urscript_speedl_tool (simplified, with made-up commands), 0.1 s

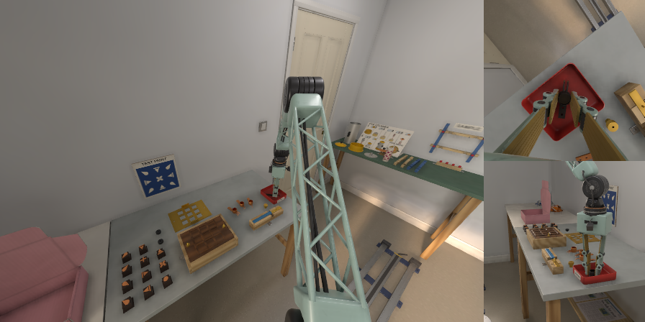R 242 764 916, -1 100 0, -20 -1 -98, 30. Camera 801, 0 48 88, 100 0 0

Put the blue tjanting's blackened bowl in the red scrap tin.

speedl(in_tool([0.000, 0.000, 0.000, 0.00, 0.00, 0.00]), a=5)
rq_move(191)
